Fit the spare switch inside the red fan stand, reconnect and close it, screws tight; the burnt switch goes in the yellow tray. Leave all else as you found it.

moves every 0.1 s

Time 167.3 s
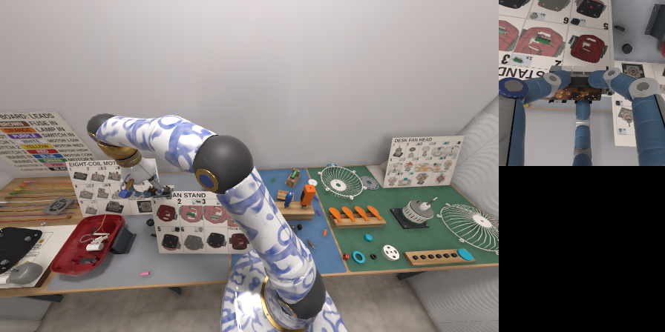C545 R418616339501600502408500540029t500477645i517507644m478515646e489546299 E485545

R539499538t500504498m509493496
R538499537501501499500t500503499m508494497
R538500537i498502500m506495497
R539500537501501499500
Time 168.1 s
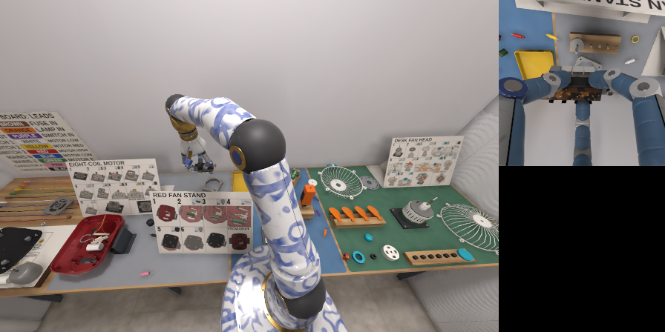C545 R451618371502600504409500542029t500477645i517508644m478515646e503543307 E485545

R532524532501501499500
R530529530501501499500
R529533529501501499500t500504499i497500499m508494497
R529534529t500505498i496500498m510493496
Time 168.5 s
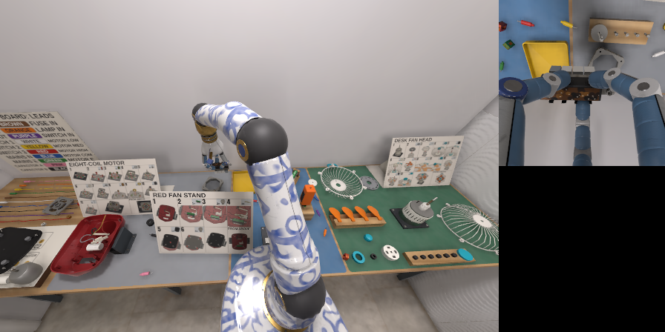C545 R464632384503600504410501543029t500478645i517507644m478515646e505546314 E485545

R529534528502501500500i495499498
R530534528
R529534528501501499500
R528535528501501499500
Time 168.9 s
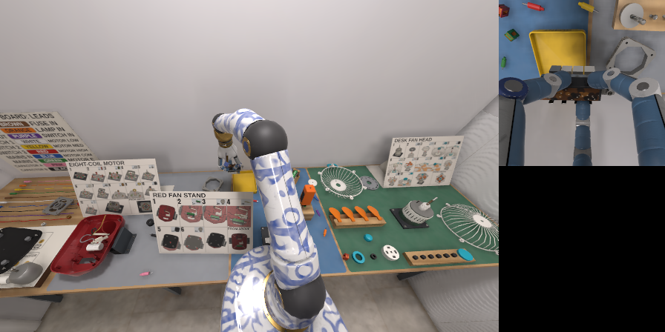C545 R477647396504600505410502544027t500478645i516507643m478514646e507553323 E485545

R525537526502501500500
R523540522502501500500
R516542516
R510542510501501499500
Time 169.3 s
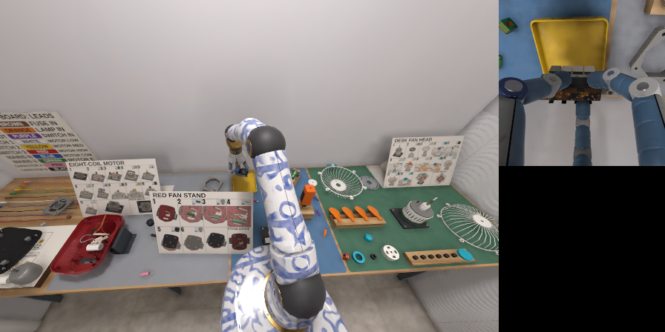C545 R485662404504600506411501545027t500478645i516506643m478514646e509562333 E485545

R506533506
R502521503
R501510501
R500503500501500500500t500501500i499502501m506495498
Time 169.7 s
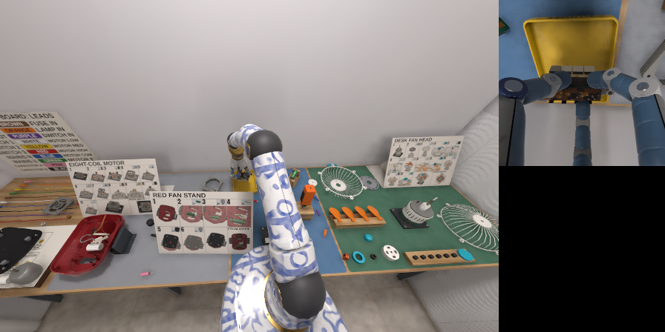C545 R487673406505600507411502546027t500478645i516506643m478514646e508567337 E485545

hold
hold
R501504499500499500500
R501510498500497500500i498502499
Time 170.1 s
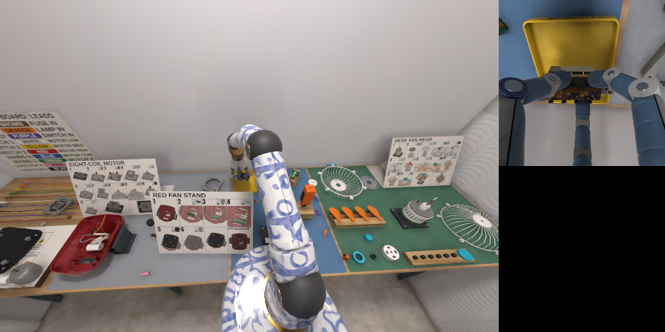C545 R487674406505600507411501545029t500478645i517507644m478514646e508567337 E485545

R502519498501495500500
R502525497501494500500
R502525497500494500500
R502520498500496500500
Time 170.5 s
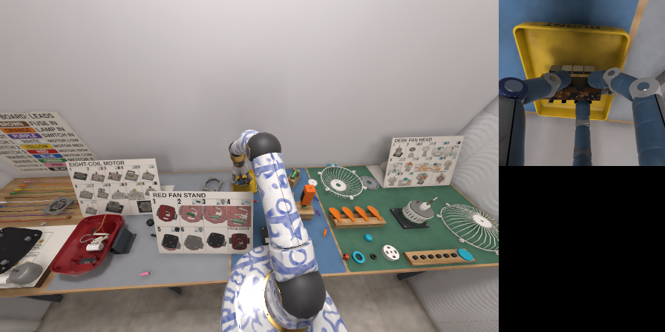C545 R488684405504600508407501537029t500478645i517507644m477514646e508571339 E485545

R501513499500498500500
R500509499
R500505500
R500503500
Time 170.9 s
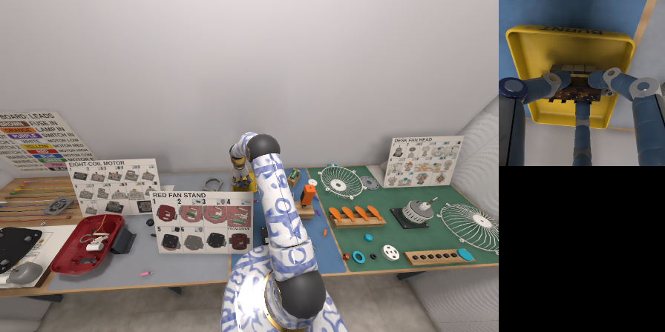C545 R488688404504600508407501536029t500478645i516507643m477514646e508573340 E485545

Rm507495497
Rt500503499
Ri497501500m509494497
Rt500504498i496500499m510493496
Ri495500499
hold
R500500500t500504499i496500499
Rt500501500i500503500m506496497
Rt500494501i507507502m499500499
Rt500489502i512510503m494502500
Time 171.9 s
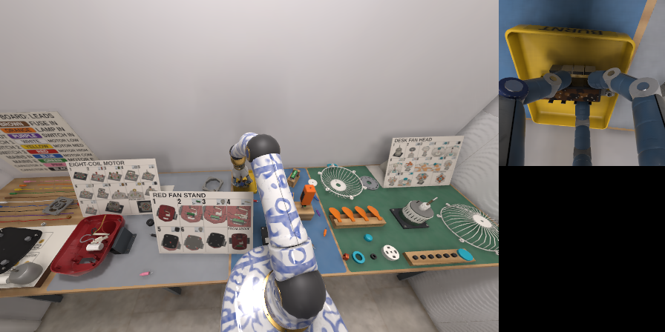C545 R488688404504600508407501536030t500478645i517507644m477514646e508573340 E485545

Rt500489502i512510503m494502501
Rt500492501i509507502m494503501
Rt500497500i504502500m497501500
Ri501500500m499500500
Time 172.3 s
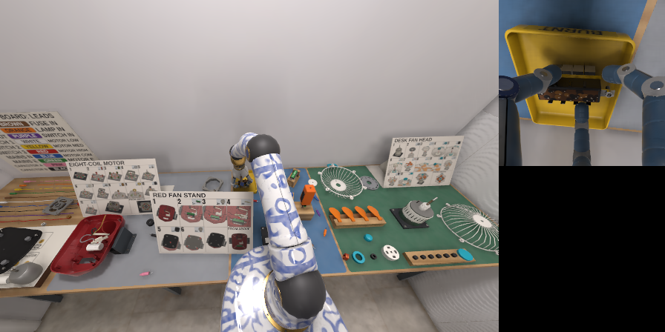C545 R488688404504600508407501536050t500467646i529517646m471516647e508573340 E485545

hold
Rm501500500
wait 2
R500496499t500494500i505503500m495503500
R500491499t500491500i508504500m492504500
R501482500500502500500i507504500m493504500
R502473500500506501500t500496500
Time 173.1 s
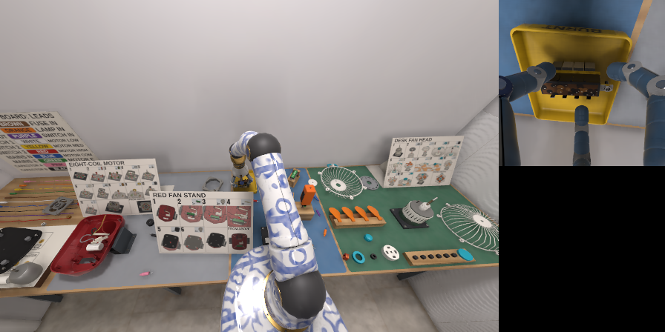C545 R488684404505600508407501537064t500459647i535520646m465520647e509571339 E485545

R505465500500514502500
R509460502500521502500
R519465505500527502500
R530476508500530502500
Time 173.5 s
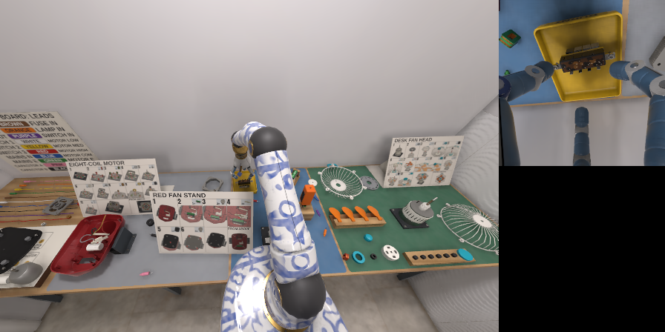C545 R493669405504600507422498562067t500458646i536521646m464521647e511563334 E485545

R541488511499531502500
R547496512499531502500
R551499513500531502500
R552500513500531502500
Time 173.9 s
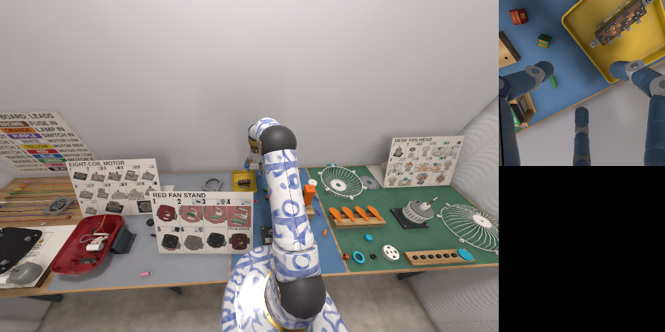C545 R512666410504600505459497591067t500458647i536521646m464521647e518563336 E485545

R551500513500531502500
R551500513500531502500
R551500513500531502500
R551500513500531501500
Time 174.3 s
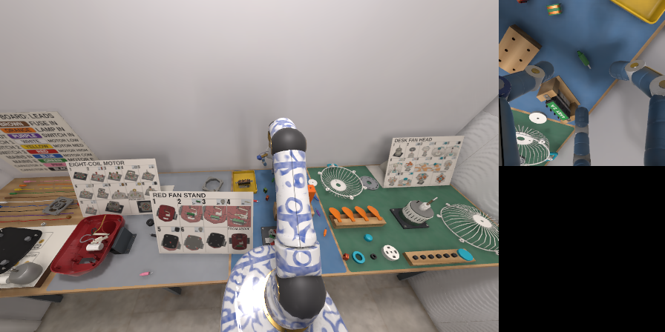C545 R534666416502600503505497600067t500458647i536521646m464521647e526568340 E485545

R551500513500531501500
R551500512500531502500
R549503512500531502500
R544508511500531501500
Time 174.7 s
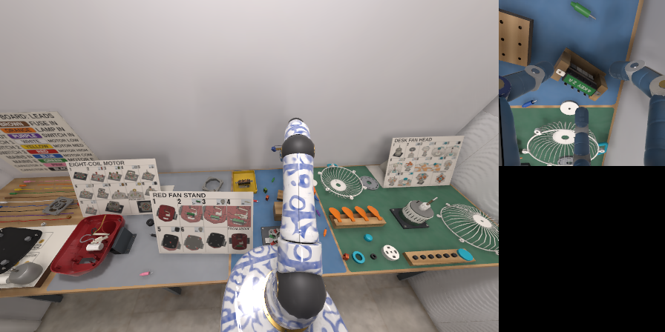C545 R556666421501600501550499586067t500458647i536521646m464521647e535578345 E485545

R532519509500529501500
R522527506500526501500
R512526504500520500500
R505519502500513500500
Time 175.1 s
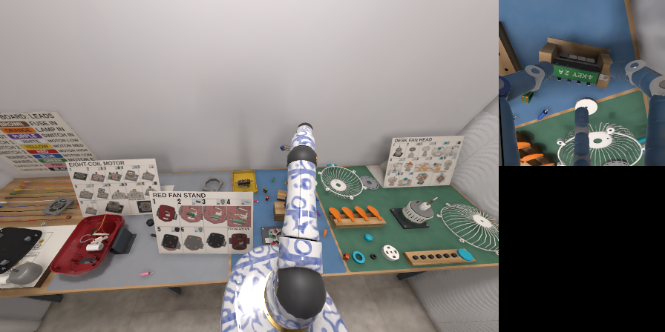C545 R566676424500600500579501561067t500458647i536521646m464521647e541591349 E485545

R501510500501506500500
hold
hold
hold
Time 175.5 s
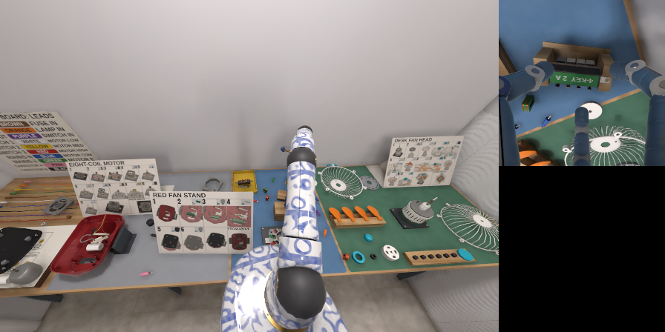C545 R567678424500600500582500557067t500458647i536521646m464521647e542592350 E485545

R499502501
R499506502
R498511503
R497515503
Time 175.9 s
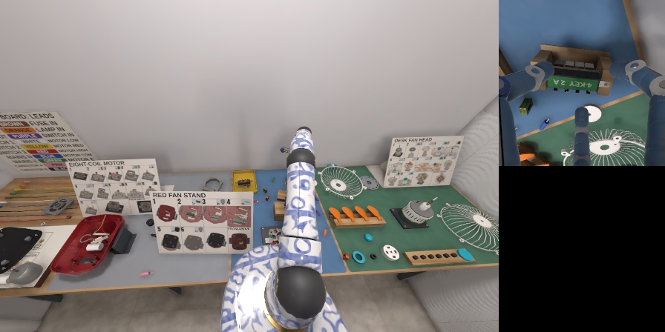C545 R566681425500600500582500557067t500458647i536521646m464521647e542595350 E485545

R497515502
R498513501
R500509501
R500506500
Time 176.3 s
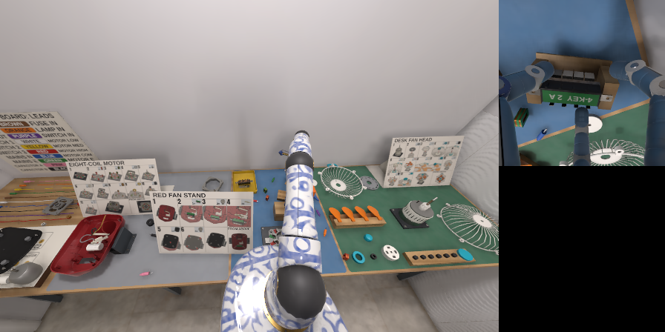C545 R565686425500600500582500557067t500458647i536521646m464521647e542599351 E485545

R500503500
hold
hold
Rt500503500i498499500m502499500
Rt500508500i493496500m507496500
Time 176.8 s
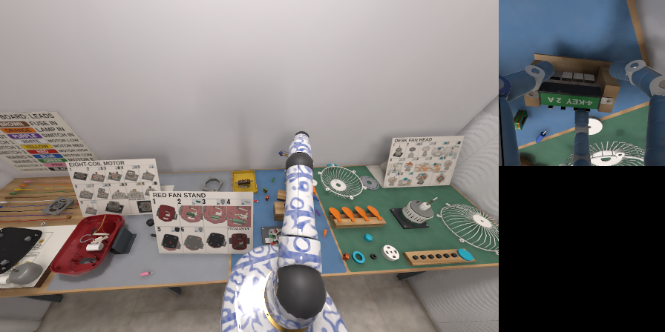C545 R566687425500600500582500557067t500458647i536521646m464521647e542599351 E485545

Rt500512500i490494500m510494500
Rt500512500i490494500m510494500
Rt500512500i490494500m511494500
Rt500512500i490494500m511494500
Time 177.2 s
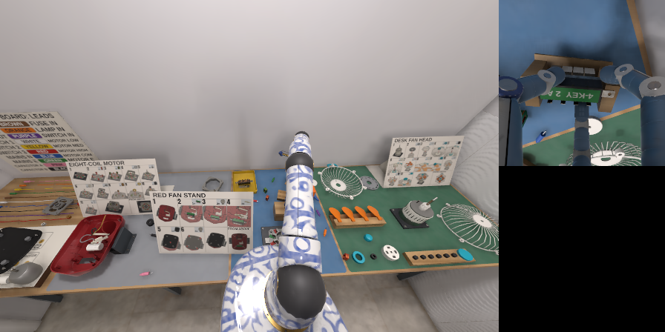C545 R566687425500600500582500557042t500472647i525514647m474515647e542599351 E485545

Rt500510500i490494500m505497500
Rt500501499i498499499m503497498
Rt500503497i497499497m507494496
Rt500505496i494497495m511492494
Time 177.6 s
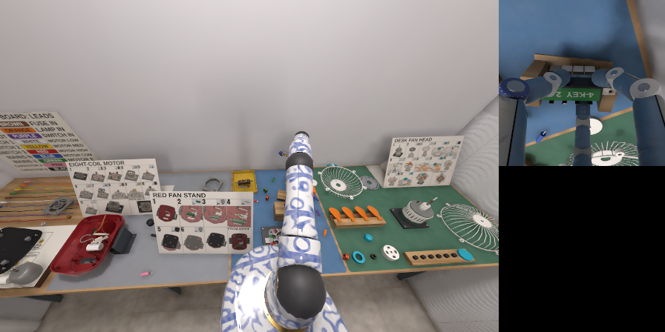C545 R566687425500600500582500557033t500476647i519510646m477515647e542599351 E485545

hold
Ri495498498
hold
hold
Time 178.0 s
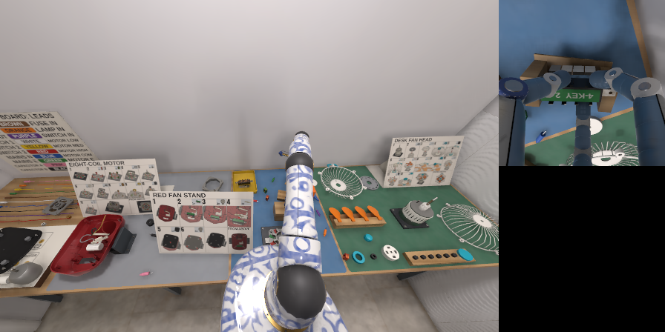C545 R566687425500600500582500557029t500477645i517508644m478515646e542599351 E485545

R500497500
R500495500
R500489500
R500483499
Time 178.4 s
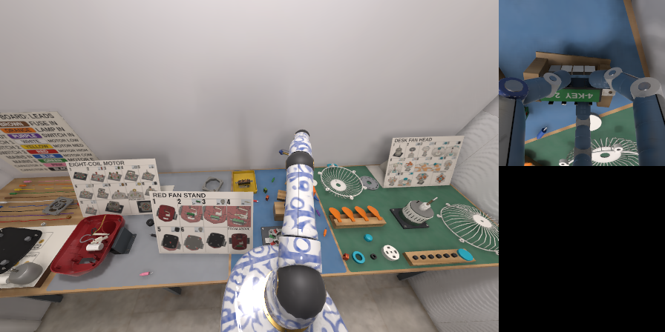C545 R566685426500600500582500557029t500478645i517508644m478514646e542598351 E485545

R500475499
R500469499
R500474499
R500483500
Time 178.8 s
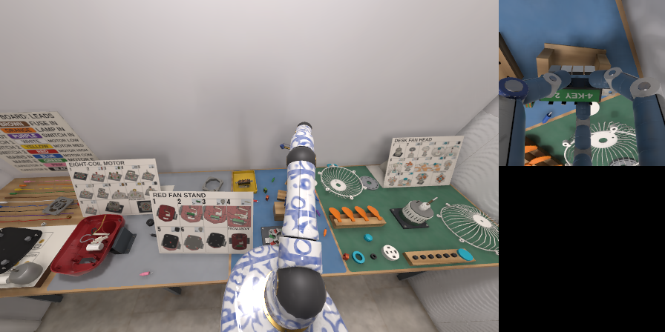C545 R566674425500600501582500557029t500478645i517507644m478514646e541591350 E485545

R500491500
R500497500
hold
hold
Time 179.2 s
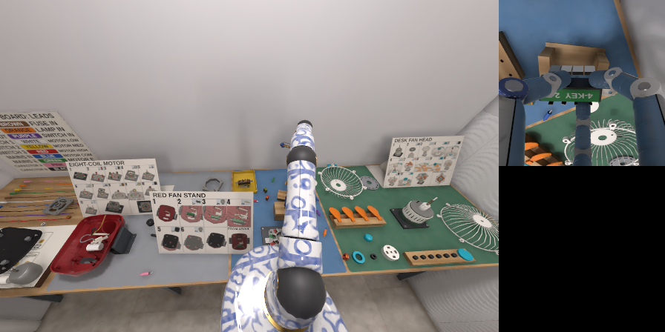C545 R565672425500600501582500557029t500478645i517507644m478514646e541590349 E485545

hold
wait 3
R500493499
R500485499
R500472499
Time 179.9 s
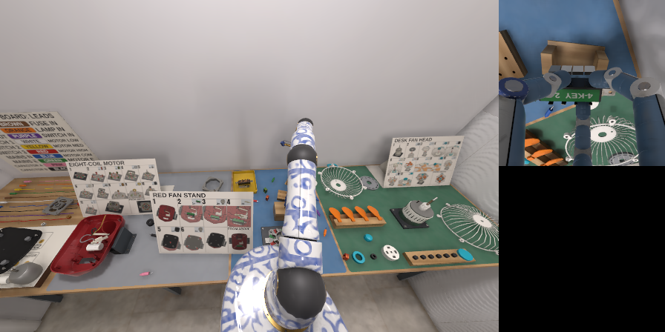C545 R565669425500600500582500557029t500478645i517507644m478514646e541589349 E485545

R500464500
R500469499
R501479500
R501490500
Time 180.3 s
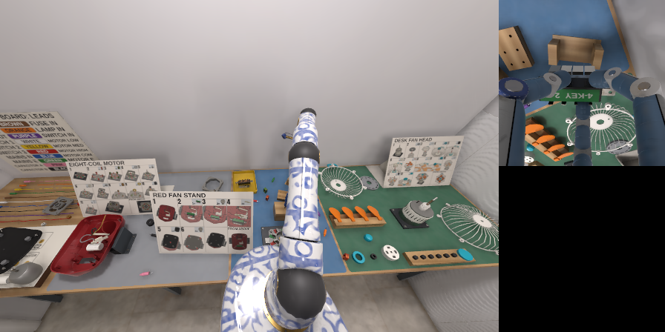C545 R566656425500600501582500557029t500478645i517507644m478514646e541585347 E485545

R500497500
hold
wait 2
B499505500
B497515500
